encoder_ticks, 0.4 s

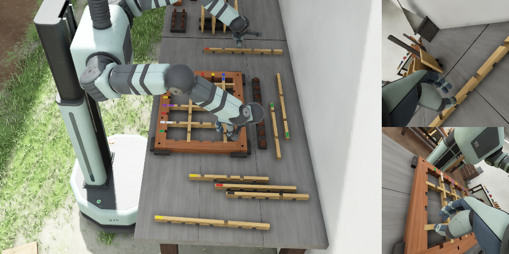R joints 117 18 7 70 -32 -76 -118, 494 -208 72, 0 4 -100, -74 67 3, 17, tips 13 25 105, 20 55 106, 6 54 105, -9 34 55. L joints 112 7 17 66 65 -24 49, 575 350 54, 0 2 -100, -1 -100 -2, 17, tips 12 -25 104, 20 -55 105, 6 -54 105, -8 -34 55. Torso joints 637. Base. Camera 397 -1126 1160, -2 65 -76, 100 4 1
3376,2249,2124,2850,1682,1186,703,17,13,25,105,20,55,106,6,54,105,-9,34,55,3325,2122,2242,2802,2791,1775,2602,17,12,-25,104,20,-55,105,6,-54,105,-8,-34,55,637,0,0,2048

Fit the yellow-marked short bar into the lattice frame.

3448,2432,2041,2898,1739,1287,813,17,13,24,105,20,54,106,6,54,105,-8,34,56,3324,2122,2242,2801,2791,1775,2602,17,12,-25,104,20,-55,105,6,-55,104,-8,-34,55,637,0,0,2048
